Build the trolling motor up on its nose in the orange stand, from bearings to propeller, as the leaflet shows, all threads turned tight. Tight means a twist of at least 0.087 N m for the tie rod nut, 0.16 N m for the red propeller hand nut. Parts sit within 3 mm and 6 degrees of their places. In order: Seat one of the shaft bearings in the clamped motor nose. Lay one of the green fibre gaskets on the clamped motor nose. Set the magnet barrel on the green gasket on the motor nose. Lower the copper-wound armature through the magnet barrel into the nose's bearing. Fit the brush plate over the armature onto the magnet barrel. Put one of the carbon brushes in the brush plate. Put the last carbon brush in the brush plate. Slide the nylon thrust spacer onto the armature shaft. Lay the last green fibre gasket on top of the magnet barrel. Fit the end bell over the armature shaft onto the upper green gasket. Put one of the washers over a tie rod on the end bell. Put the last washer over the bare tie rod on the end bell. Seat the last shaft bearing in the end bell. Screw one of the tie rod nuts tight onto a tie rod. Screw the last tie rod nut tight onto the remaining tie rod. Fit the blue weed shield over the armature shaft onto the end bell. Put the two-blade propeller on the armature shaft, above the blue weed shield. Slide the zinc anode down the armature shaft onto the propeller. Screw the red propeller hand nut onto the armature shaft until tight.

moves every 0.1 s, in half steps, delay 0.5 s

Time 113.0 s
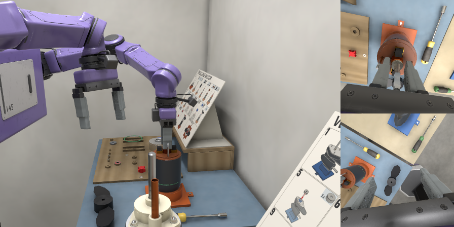C515 R459547421513598488434500425094e418494351 L497582472500600500514500401032e447507536

L498374508500502496500
L487410539501504489500
L475456578504508481500
L465502611504510477500
L461528630502510476500
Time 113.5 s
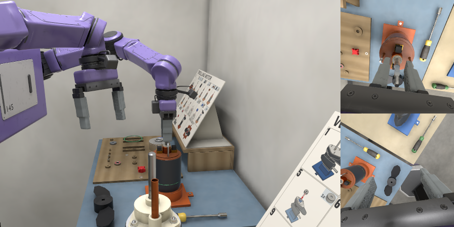C515 R460547421513598488434500425094e418494351 L497573472500600500514500401032e445503536

L459542633501510478500
L458548632501510478527
L457550629503508479500
L457550629503508479500
L457550629503508479500
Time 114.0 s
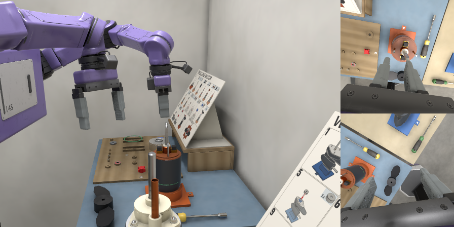C515 R459547421513598488434500425094e418494351 L494558483511599501510500400032e437494552

L457550629501510478500
L457550629501510478500
L455550629501510478500
L456548627501510478500
L456548627499510477500
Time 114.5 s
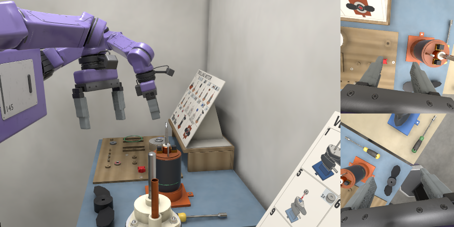C515 R459547421513598488434500425094e418494351 L487567507525597501504500400059e424499573

L458550628499508477500
L457552629499508477500e320634497
L458558628501508478500
L458562628501508478500
L460568624501508478500
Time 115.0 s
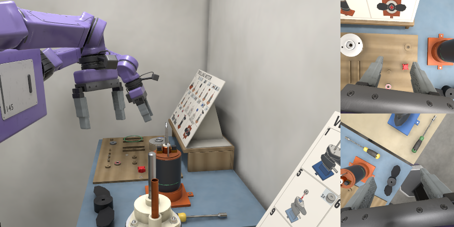C515 R459547421513598488434500425094e418494351 L479576532540592499498500400059e398515592

L459572622499508477500
L460576620498508478500
L460576620498508478500
L461576618497508477500
L461576618498506476500
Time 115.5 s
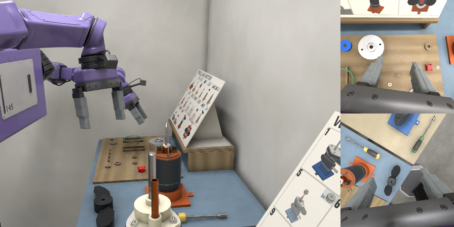C515 R459547421513598488434500425094e418494351 L470588559555584494490499400059e359542590

L460576615498506476500
L461572609497508477500e486532476
L470558591499506481500e497526485
L479542566499504486500
L487524539
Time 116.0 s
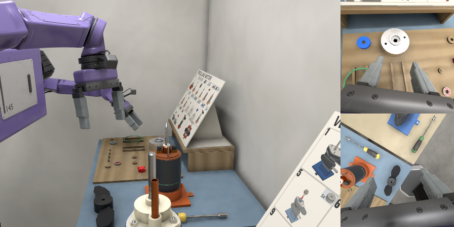C515 R459547421513598488434500425094e418494351 L463602582566575489484499401059e343550581

L493512521
hold
hold
hold
hold
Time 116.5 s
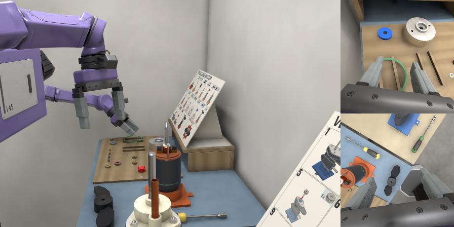C515 R459547421513598488434500425094e418494351 L457614601574565484480500402059e341555578

L500512500500502500500
L498524499e507502504
L498536499e510500506
L498536499e509498508
L498528499e507500504
L500514500502500501508
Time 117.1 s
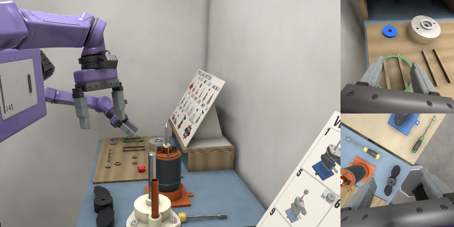C515 R459547421513598488434500425094e418494351 L456615603575564484480500402059e342556577

hold
hold
hold
hold
hold
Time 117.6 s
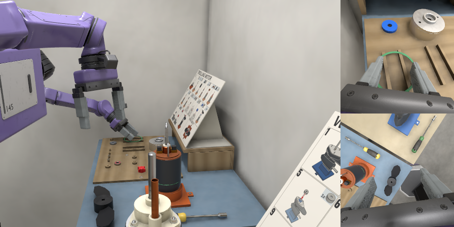C515 R459547421513598488434500425094e418494351 L456621602575564483479500402059e343556578

L501486494
L504472484
L516452456500504500500
L525440422500506500500
L536430396500508500500
L539428382500510500500
L542426377498510499500
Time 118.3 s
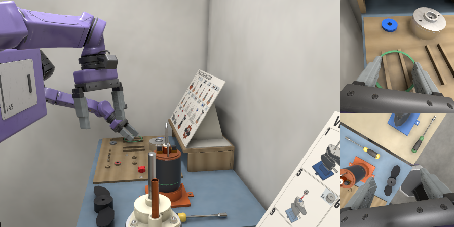C515 R459547421513598488434500425094e418494351 L456621602575565484479500402066e343555579

L540426376498510499500
L541424374498510499500
L541424374498510499500
L541424374498512499500
L540424376500512500500
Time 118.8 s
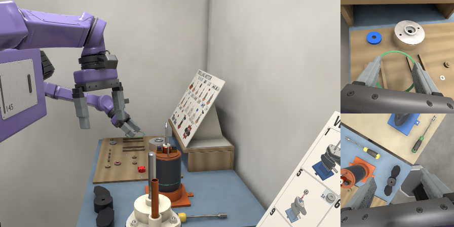C515 R459547421513598488434500425094e418494351 L461609586574565481475501403066e342547582

L540426376500510500500
L540426376500510500500
L540426376500510500500
L540424376500510500500
L540426376500510500500
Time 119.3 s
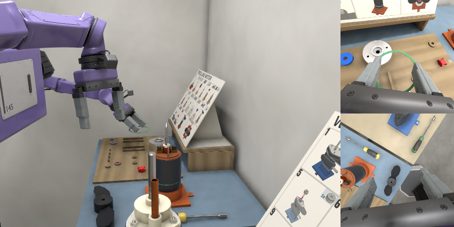C515 R459547421513598488434500425094e418494351 L468596564573564476469500405066e347544586

L540426376498510499500
L540426376498510499500
L539426377498510499500
L539424377500510500500
L539426377500510500500
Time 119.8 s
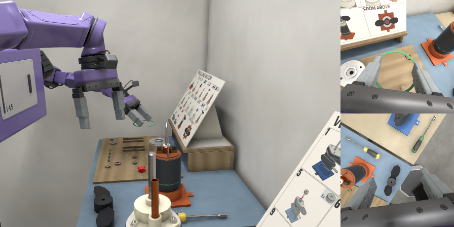C515 R459547421513598488434500425094e418494351 L477580537570565471462500408066e367538593

L540424376500510500500
L541426374500510500500
L541434370500512500500
L542446368498512499500
L542476365498512499500
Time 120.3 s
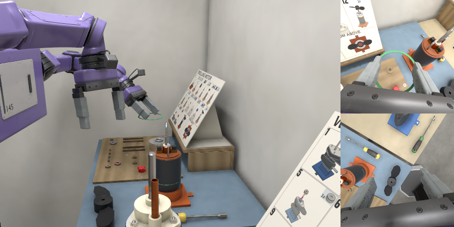C515 R459547421513598488434500425094e418494351 L484567516569565467457500410066e389522594

L539502370498510499500
L533520392498510499500
L525524420
L515526453
L507534479
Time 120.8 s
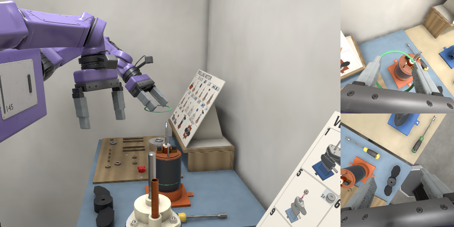C515 R459547421513598488434500425094e418494351 L493553489566565462450500413066e417496578

L503552495
L503570499
L500584500
L500590500
L498590499
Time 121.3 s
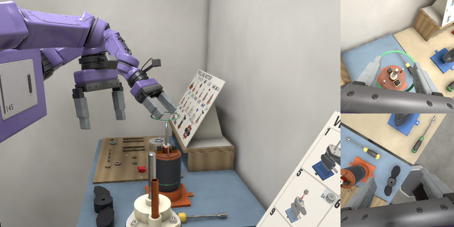C515 R460547421513598488434500425094e418494351 L499555471564565459446500416066e428494566

L497588501
L497574501
L499558502
L500536500
hold
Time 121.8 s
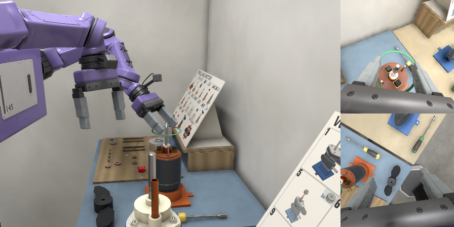C515 R459547421513598488434500425094e418494351 L499570471564564459446500416066e433503564

hold
hold
hold
L501502503
L501506503502500501500
